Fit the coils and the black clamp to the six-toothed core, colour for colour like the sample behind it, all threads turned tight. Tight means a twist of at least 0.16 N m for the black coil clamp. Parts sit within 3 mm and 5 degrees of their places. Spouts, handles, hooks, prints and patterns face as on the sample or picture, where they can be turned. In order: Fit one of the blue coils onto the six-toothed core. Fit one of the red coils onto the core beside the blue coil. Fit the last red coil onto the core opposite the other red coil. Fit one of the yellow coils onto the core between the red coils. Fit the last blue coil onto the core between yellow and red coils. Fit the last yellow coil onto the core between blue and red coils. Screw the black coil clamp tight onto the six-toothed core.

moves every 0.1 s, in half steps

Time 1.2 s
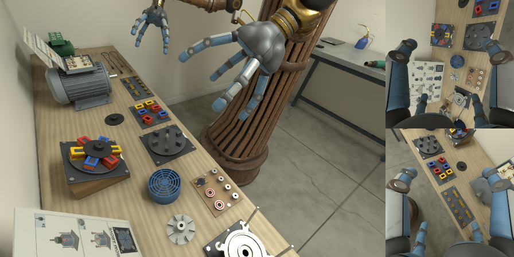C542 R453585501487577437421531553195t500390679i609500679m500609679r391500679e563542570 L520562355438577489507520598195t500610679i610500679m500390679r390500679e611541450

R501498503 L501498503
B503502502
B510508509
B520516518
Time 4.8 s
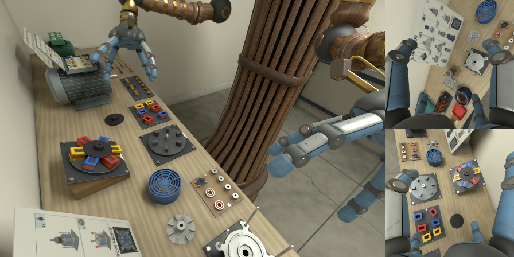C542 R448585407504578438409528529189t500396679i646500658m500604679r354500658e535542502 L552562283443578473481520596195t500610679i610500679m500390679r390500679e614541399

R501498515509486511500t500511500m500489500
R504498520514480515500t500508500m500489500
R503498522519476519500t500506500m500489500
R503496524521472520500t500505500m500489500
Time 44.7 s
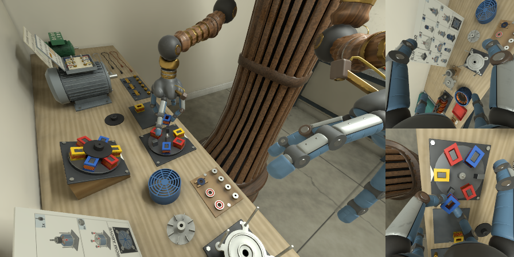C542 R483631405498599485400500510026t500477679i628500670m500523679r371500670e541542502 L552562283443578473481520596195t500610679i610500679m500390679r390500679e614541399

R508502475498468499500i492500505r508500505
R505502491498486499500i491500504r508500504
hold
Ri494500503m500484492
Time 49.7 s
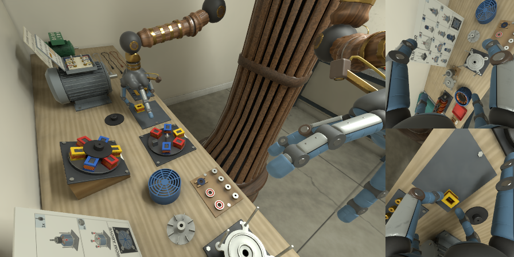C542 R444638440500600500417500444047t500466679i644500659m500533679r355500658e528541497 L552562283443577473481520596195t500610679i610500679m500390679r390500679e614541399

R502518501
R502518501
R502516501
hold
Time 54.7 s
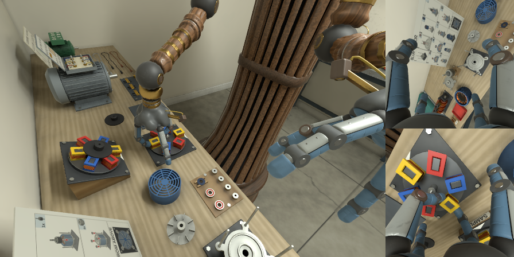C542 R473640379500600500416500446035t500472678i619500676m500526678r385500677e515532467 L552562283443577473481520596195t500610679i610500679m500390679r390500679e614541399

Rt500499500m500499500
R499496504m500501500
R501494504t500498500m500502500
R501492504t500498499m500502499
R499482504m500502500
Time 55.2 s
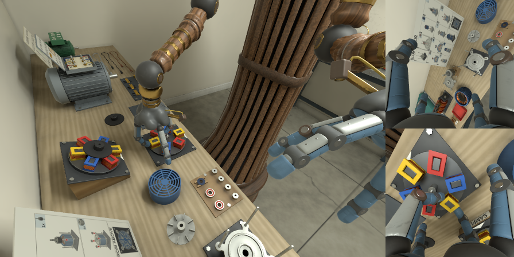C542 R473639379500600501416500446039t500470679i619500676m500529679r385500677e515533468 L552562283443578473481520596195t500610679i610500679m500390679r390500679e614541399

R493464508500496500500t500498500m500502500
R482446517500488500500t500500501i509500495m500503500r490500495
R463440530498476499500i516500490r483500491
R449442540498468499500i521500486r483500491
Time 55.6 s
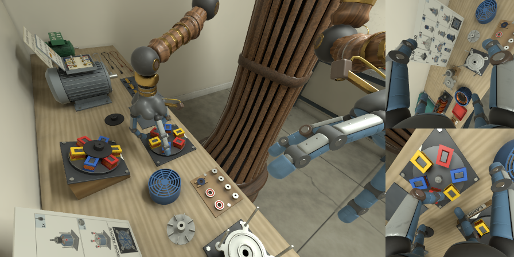C542 R468628382499600499422499438043t500468679i626500672m500531679r377500673e516535473 L552562283443577473481520596195t500610679i610500679m500390679r390500679e614541399

R458460537501472498500t500499500r484500490
R474480523501482498500t500499500i512500491r486500490
R488494511500492500500i507500494r488500491
Rr492500493
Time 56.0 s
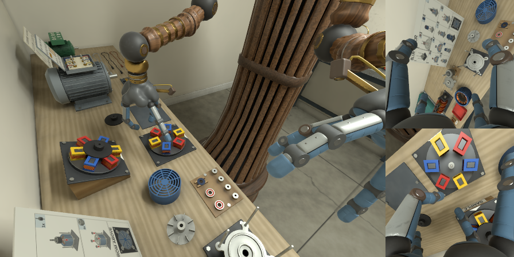C542 R462623387500600499432499427044t500468679i644500659m500532679r358500661e515536476 L552562283443577473481520596195t500610679i610500679m500390679r390500679e614541399

R501498503
Ri504500496r499500499
Ri503500497r495500496
Rr495500496
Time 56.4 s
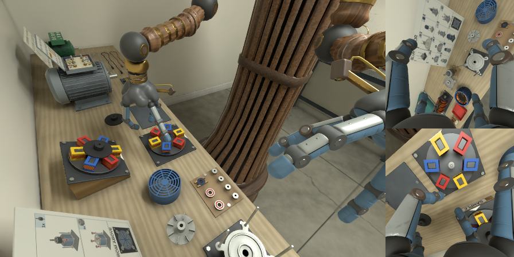C542 R462623387500600499432499427044t500468679i642500661m500532679r357500660e516536476 L552562283443577473481520596195t500610679i610500679m500390679r390500679e614541399

hold
R499498504i503500497
Ri503500497
Ri503500497
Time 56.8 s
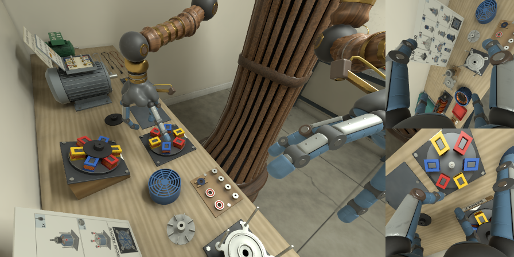C542 R462623387500600499432499427044t500468679i639500663m500532679r355500659e516536476 L552562283443577473481520596195t500610679i610500679m500390679r390500679e614541399

Ri506500494
hold
Rt500496501i505500495m500505502r500500499
Rt500478506i497500502m500523506r508500506
Rt500455507i484500510m500550507r521500514
Rt500441502i480500512m500566500r526500515
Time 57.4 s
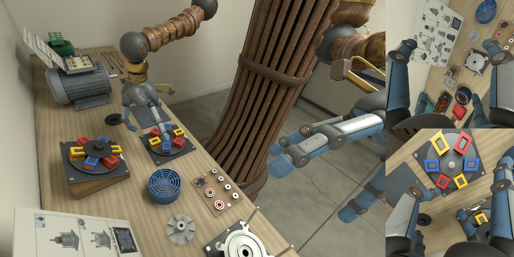C542 R462623387500600499432499427086t500447685i632500669m500552685r367500668e516536476 L552562283443577473481520596195t500610679i610500679m500390679r390500679e614541399

Rt500446495i478500510m500558494
Rt500465493r512500504
Rt500481494m500515495r507500501
Rr504500501
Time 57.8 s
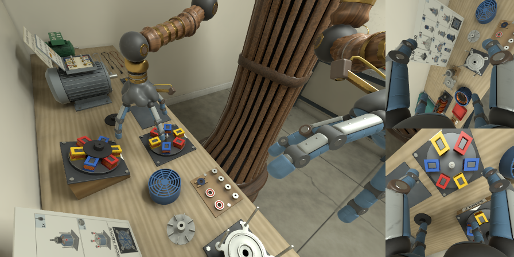C542 R462623387500600499432499427195t500392680i610500679m500608679r388500678e516536476 L552562283443577473481520596195t500610679i610500679m500390679r390500679e614541399

Rt500497499
R499496504500498500500t500511501i496500500m500496500r504500500
R496492507500496500500t500516501i490500500m500491500r510500500
R487490513500492500500t500512500i489500500m500488500r512500500
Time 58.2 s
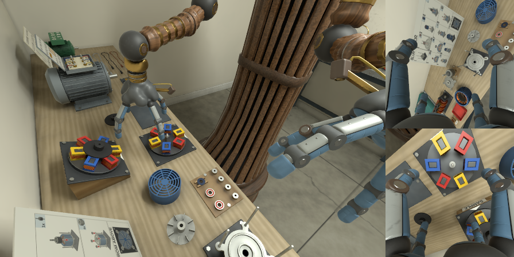C542 R461622388500600499433500426187t500399680i605500679m500605679r395500679e515536477 L552562283443577473481520596195t500610679i610500679m500390679r390500679e614541399

R476490522500484500500t500507500i489500500m500489500r511500500
R465492531500476500500t500504500i489500500m500489500r511500500
R457496536500472500500t500504500i489500500m500489500r511500500
R455498536500470500500t500505500i489500500m500488500r511500500
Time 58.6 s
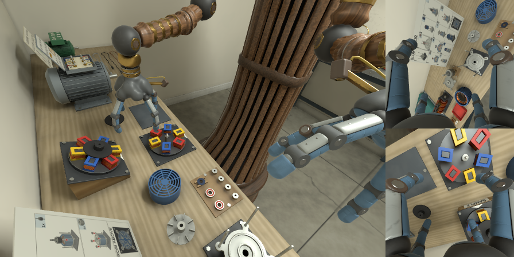C542 R454621393500600499446500416164t500407680i591500679m500591679r409500679e514536479 L552562283443577473481520596195t500610679i610500679m500390679r390500679e614541399

R455498536500470500500t500506500i489500500m500488500r511500500
R455498536500472500500t500507500i489500500m500488500r511500500
R457500536500472500500t500508500i489500500m500488500r511500500
R457498536501472503500t500508500i489500500m500488500r512500500
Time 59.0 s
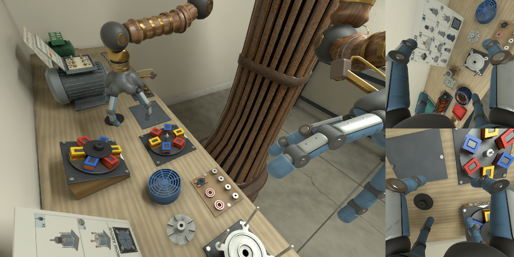C542 R444621401501600499467499406142t500415679i578500679m500576679r422500679e511535480 L552562283443577473481520596195t500610679i610500679m500390679r390500679e614541399

R456498538501472503500t500509500i489500500m500488500r512500500
R455498536500470500500t500509500i488500500m500488500r512500500
R455498536500470500500t500509500i488500500m500488500r512500500
R455498536499472502500t500509500i488500500m500488500r512500500
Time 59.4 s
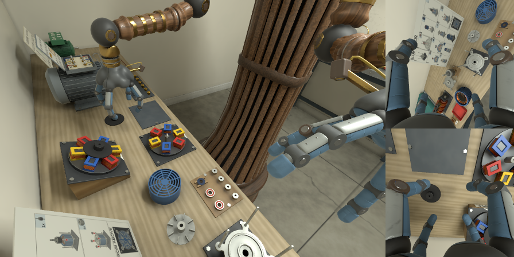C542 R434621409501600499489499401117t500426679i565500679m500563679r436500679e507535482 L552562283443577473481520596195t500610679i610500679m500390679r390500679e614541399

R457500536500472500500t500511500i488500500m500488500r512500500e472492508
R457500536500472500500t500511500i487500500m500488500r512500500e468490506
R457500536500472500500t500512500i487500500m500488500r513500500
R460508533499472502500t500513500i487500500m500488500r513500500
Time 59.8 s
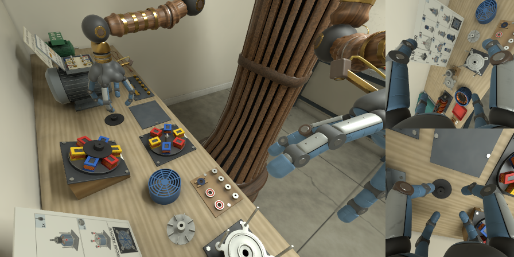C542 R424621416501600499512499401090t500439680i550500679m500549679r450500679e502533484 L552562283443577473481520596195t500610679i610500679m500390679r390500679e614541399

R465532529501476503500t500513500i487500500m500487500r513500500
R474552521502482501500t500514500i487500500m500488500r513500500
R486564512t500514499i493500499m500494499r506500499
R498562506499498502500t500514499i494500499m500495499r506500499
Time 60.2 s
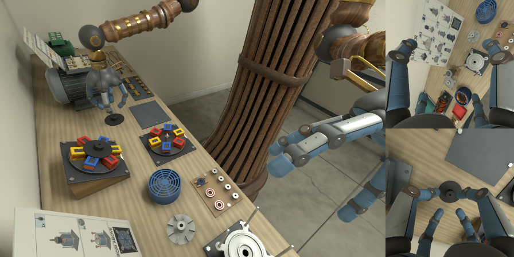C542 R418632421501600500525500403060t500456679i536500679m500535679r464500679e496530482 L552562283443578473481520596195t500610679i610500679m500390679r390500679e614541399

R502542501t500502499i496500499m500496499r504500499
R504520501t500503498i490500497m500491497r509500497
R501504503t500503500i499500500m500499500r501500500
Rt500504501m500501501r499500501
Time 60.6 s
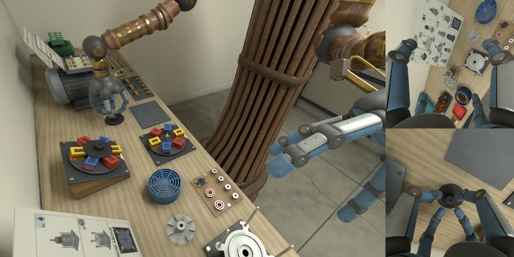C542 R418638421501600500525500403047t500463678i529500677m500529677r470500677e495530481 L552562283443578473481520596195t500610679i610500679m500390679r390500679e614541399

hold
Rt500501500i499500500m500499500r501500500
Rt500505498i492500497m500493497r508500497
Rt500502500i501500500m500501500r499500500
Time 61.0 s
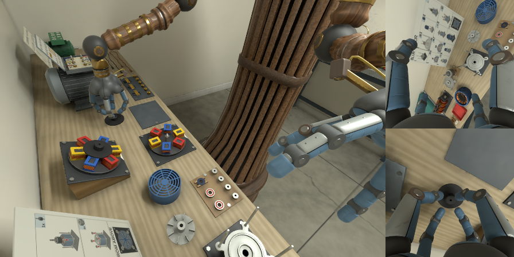C542 R418638421500600500525500403044t500466678i530500678m500530678r470500678e495530481 L552562283443577473481520596195t500610679i610500679m500390679r390500679e614541399

R502498501
Ri505500502r495500502
R502498501
R502498501
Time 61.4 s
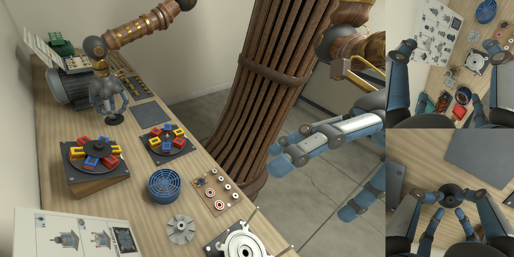C542 R418638421500600500525500403046t500467679i533500679m500532678r467500679e495530481 L552562283443577473481520596195t500610679i610500679m500390679r390500679e614541399

hold
hold
R502502501
R503506499
R503510499
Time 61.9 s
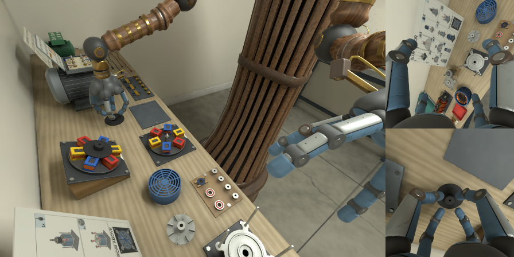C542 R418639420500600500525500403046t500467679i533500679m500532678r467500679e494529480 L552562283443577473481520596195t500610679i610500679m500390679r390500679e614541399

R503516499
R504518501
R501516503
R501510503
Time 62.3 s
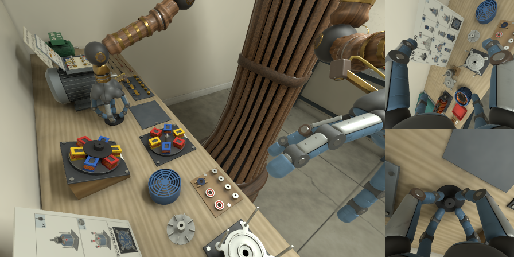C542 R419644420501600500525500403046t500467679i533500679m500532678r467500679e493528479 L552562283443578473481520596195t500610679i610500679m500390679r390500679e614541399

hold
hold
hold
Rt500502500i499500500r501500500
R501500503t500507500i493500500m500494500r507500500
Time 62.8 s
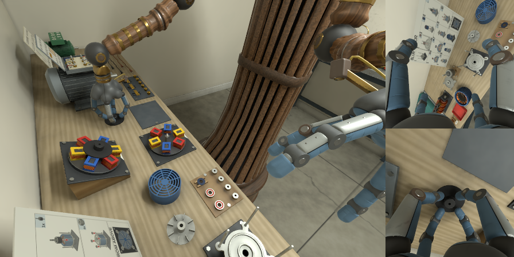C542 R419644420500600500525500403045t500468679i533500679m500532678r467500679e492528479 L552562283443577473481520596195t500610679i610500679m500390679r390500679e614541399

R501502503t500513500i488500500m500489500r512500500
Rt500513500i488500500m500489500r513500500
R502500501t500506500i494500500m500489500r506500500
R502502501t500499500i497500500m500499500r503500500
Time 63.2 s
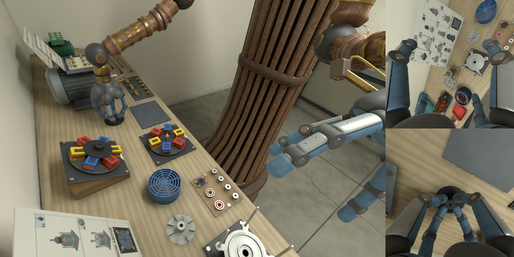C542 R418644420500600500525500403025t500478680i523500680m500523680r477500680e492528478 L552562283443577473481520596195t500610679i610500679m500390679r390500679e614541399

Rt500506497i492500496m500493496r508500496
Rt500512494i485501492m500487492r515500492
Rt500516492i480501488m500481489r520500488
R503498503i481500489
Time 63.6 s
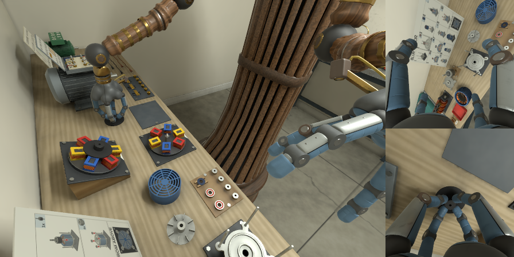C542 R419644420500600500525500403023t500480679i522500679m500523679r478500679e492527478 L552562283443577473481520596195t500610679i610500679m500390679r390500679e614541399

R511492499500494500500t500513493
R521484492499484502500
R550464476499464502500
R580444463500444500500
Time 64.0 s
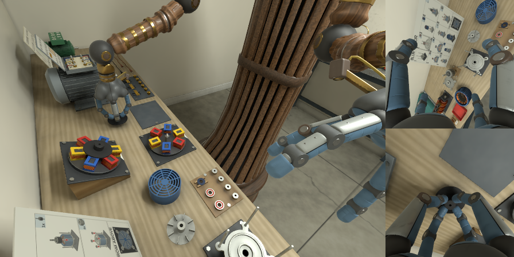C542 R426639416500600500544500410023t500480679i522500679m500523678r479500679e498531481 L551562283443578473481520596195t500610679i610500679m500390679r390500679e614541399

R597434456501432498500
R602438451501426498500
R605458448500424500500
R605478448501424498500
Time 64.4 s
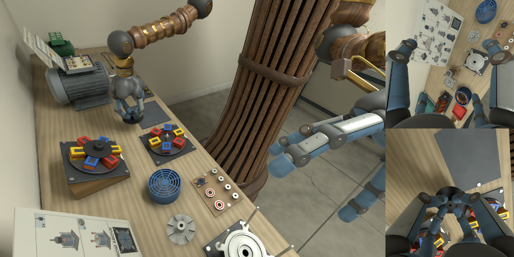C542 R449628405499600500585500447023t500480679i522500679m500523678r479500679e511536485 L552562283443577473481520596195t500610679i610500679m500390679r390500679e614541399

R605492448501424498500
R605498448499424497500
R605500450499424497500
R602498451499426497500
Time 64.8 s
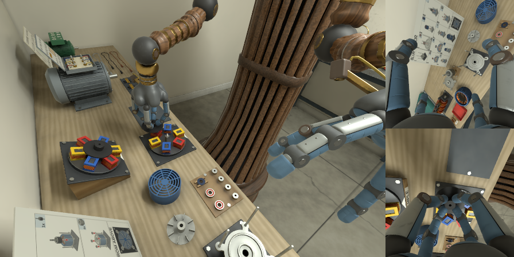C542 R471627393500600500600500503023t500480679i522500679m500523678r479500679e517538485 L552562283443578473481520596195t500610679i610500679m500390679r390500679e614541399

R590500458500434500500
R572502467500446500500
R544502481499468497500
R517502493499488497500
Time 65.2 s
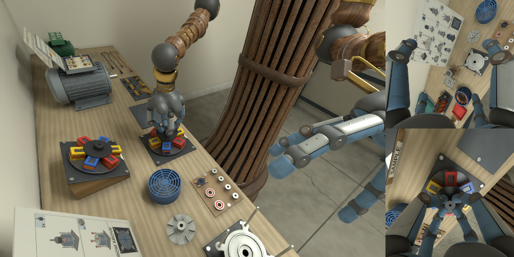C542 R485628386500600501593499536023t500480679i522500679m500523678r479500679e519538483 L552562283443577473481520596195t500610679i610500679m500390679r390500679e614541399

R504502499498496499500
hold
Ri482501490
hold
hold
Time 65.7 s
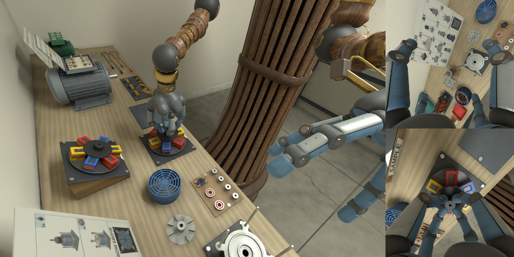C542 R485628386500600500593500537023t500480679i522500679m500523678r479500679e519538483 L552562283443577473481520596195t500610679i610500679m500390679r390500679e614541399

R498500506
R496504507
R496508505
R499508504
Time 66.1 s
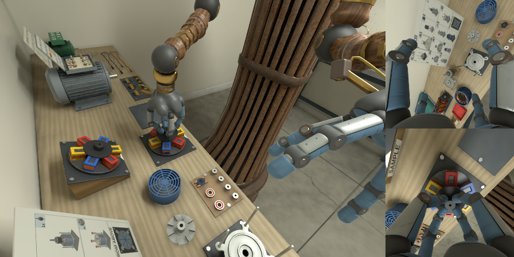C542 R484630386500600500593500537023t500480679i522500679m500523678r479500679e519538483 L552562283443577473481520596195t500610679i610500679m500390679r390500679e614541399

R501510504
R501510503
R501508503
R501508504
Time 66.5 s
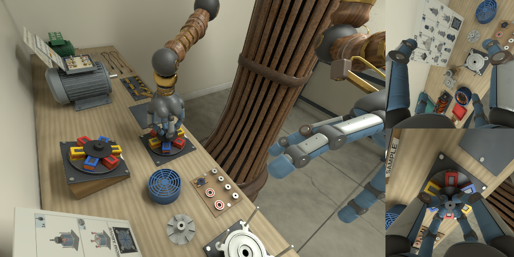C542 R484632387500600500593499537023t500480679i522500679m500523678r479500679e518538482 L552562283443577473481520596195t500610679i610500679m500390679r390500679e614541399

R501506504
R501498503
R501498504
hold
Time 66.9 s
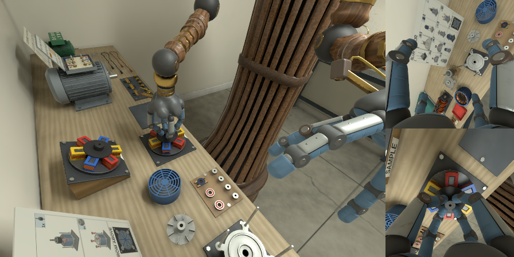C542 R484632386500600500593500537023t500480679i521500679m500523678r478500679e518538482 L552562283443577473481520596195t500610679i610500679m500390679r390500679e614541399

hold
hold
hold
R501498504500514500500i482502490m502481489r519498489
R501498504500532500500
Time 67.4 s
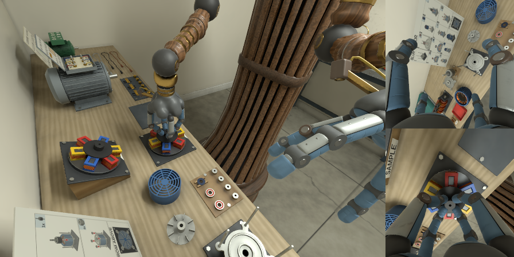C542 R484632387500600500594500533023t500480679i521500679m500523678r478500679e519538482 L552562283443577473481520596195t500610679i610500679m500390679r390500679e614541399

R501498504500558500500
R501498504500584500500
R501498504500594500500
R501498503500594500500
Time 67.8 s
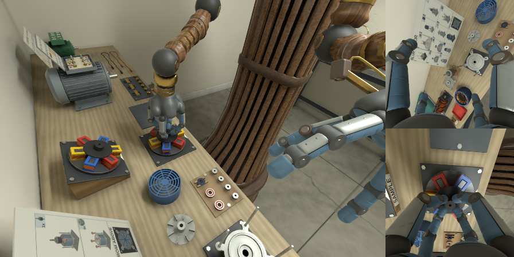C542 R484632387500600500597500477023t500480679i522500679m500523678r478500679e520538482 L552562283443577473481520596195t500610679i610500679m500390679r390500679e614541399

R501498503498594499500
R499498502498596499500
R499498502500596500500
R499498502500594500500
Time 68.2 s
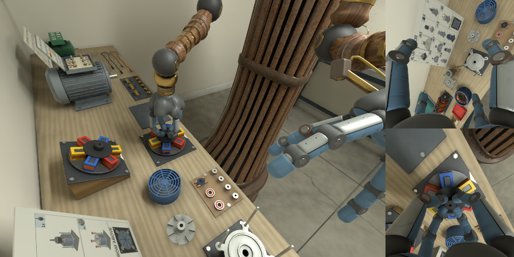C542 R484632387500600500557500418023t500480679i522500679m501523678r479500679e522538482 L552562283443577473481520596195t500610679i610500679m500390679r390500679e614541399

R499498502500594500500
R499498502498594499500
R500498500498594499500
R500498500500576500500
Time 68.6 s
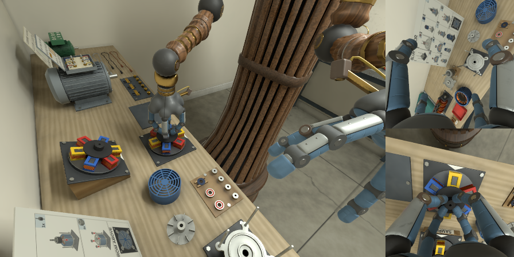C542 R485632387500600500489500401023t500480679i522500679m501523678r479500679e523538482 L552562283443577473481520596195t500610679i610500679m500390679r390500679e614541399

R498498499500550500500
R498498499499526502500m500481490r518498490
hold
hold
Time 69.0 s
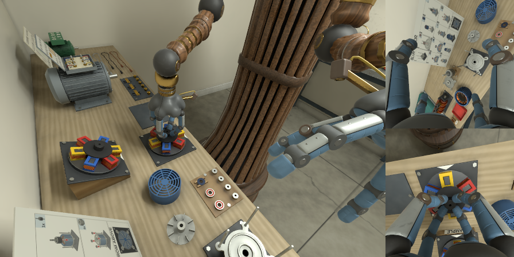C542 R485632387500600500465500406023t500480679i522500679m500522678r479500679e523538481 L552562283443577473481520596195t500610679i610500679m500390679r390500679e614541399

R497498501t500512493i483502491m500484491r516499491
R497496501t500506497i492501496m500492496r508499496
R498496499496500501500t500499500i501500500m501500500r499500500
R498496499493500502500t500499500m500501500
R498496499488498504500t500499500i501501500m500502500r499500500
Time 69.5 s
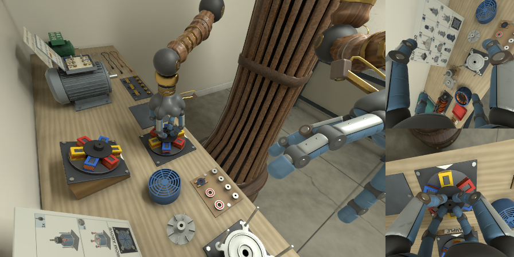C542 R485632387499600498465498406026t500477680i524499679m501523678r477500679e524539482 L552562283443577473481520596195t500610679i610500679m500390679r390500679e614541399

R498498499481498506500t500499500i502501500m500502500r498500500
R498500499479498508500t500498499i503501499m500504500r496500499
R498500499480500508500t500491498i510501499m500510500r490500499
R499500497485500506500t500484498i514501500m500515501r486500500
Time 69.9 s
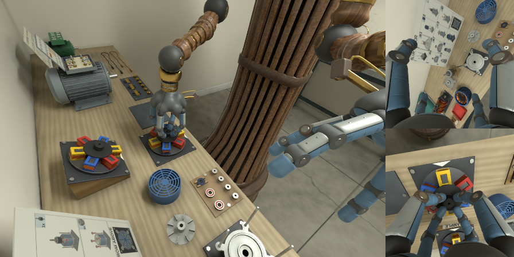C542 R484632386494599485465484408035t500472679i527500678m501527678r473500678e530541490 L552562283443577473481520596195t500610679i610500679m500390679r390500679e614541399

R501500496491498503500t500478498i518500501m499519501r482500501
R513502494495494503500t500476498i516500501m499517501r484500501
R526502485497490501500t500479499i510500500m500510500
R536502461500484500500t500483501m500504500
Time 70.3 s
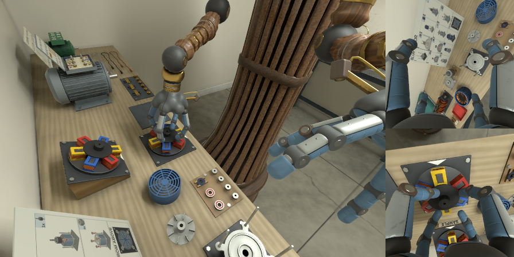C542 R486631383493598480469479407076t500451675i546500679m500546679r455500679e531541491 L552562283443577473481520596195t500610679i610500679m500390679r390500679e614541399

R535504440500478500500
R506504430498476499500t500493503
R474506437498474499500t500497504
R444506467496474501500t500500504
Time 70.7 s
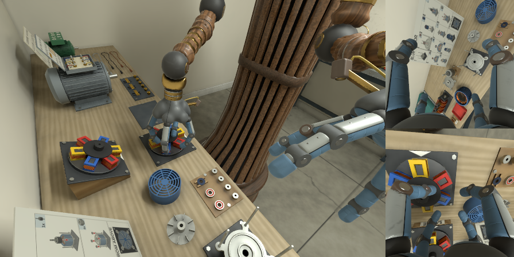C542 R488631369497598481485481403083t500444676i547500679m500547679r453500679e522537478 L552562283443577472481520596195t500610679i610500679m500390679r390500679e614541399

R430508502496474501500t500501504
R439508543496474501500t500499504
R467506569496474499500t500497504
R507508580496474501500
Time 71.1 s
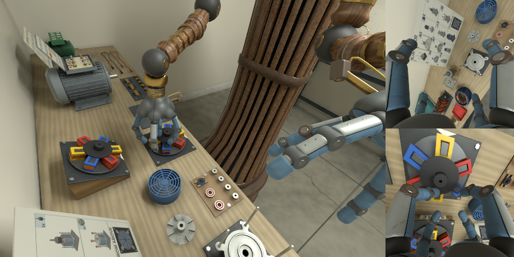C542 R477631374501598480503480402074t500453678i547500679m500547679r453500679e520537480 L551562283443578473481520596195t500610679i610500679m500390679r390500679e614541399

R541508574497474501500t500494503
R573510547498474499500
R586510514498474499500
R579510477498474499500
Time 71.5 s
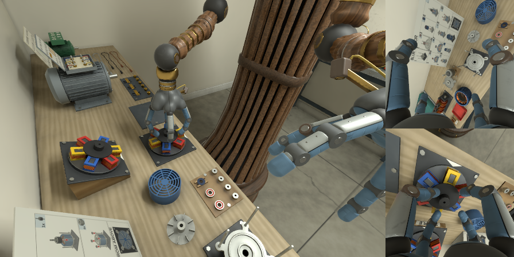C542 R489631384504598480521480404074t500454679i547500679m500547679r453500679e530540490 L552562283443577473481520596195t500610679i610500679m500390679r390500679e614541399

R561510448498476499500t500493502
R524510434499476497500
R489510437497474497500
R454510460495474496500
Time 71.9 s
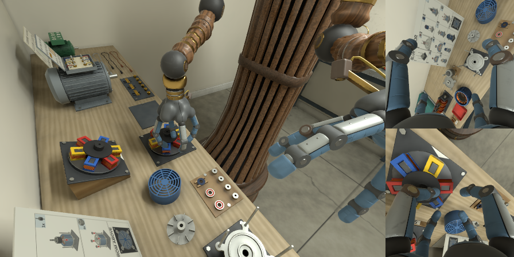C542 R495631371507598482538481410074t500453679i547500679m500547679r453500679e522537479 L552562283443577473481520596195t500610679i610500679m500390679r390500679e614541399

R437510492497474497500
R439510531496474499500
R457508562494474498500t500492503
R488508580494474498500
